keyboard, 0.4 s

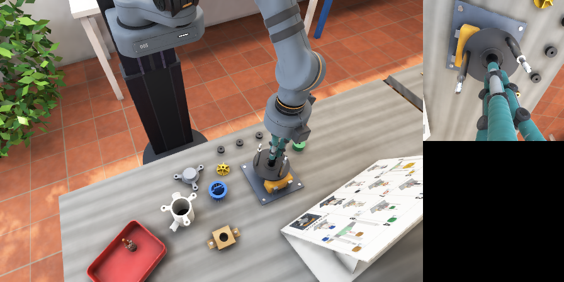R 157 623 397, 0 100 0, -99 0 12, 6. Base. Camera 1581, -3 81 58, 100 4 0

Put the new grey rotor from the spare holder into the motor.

> f22 x6
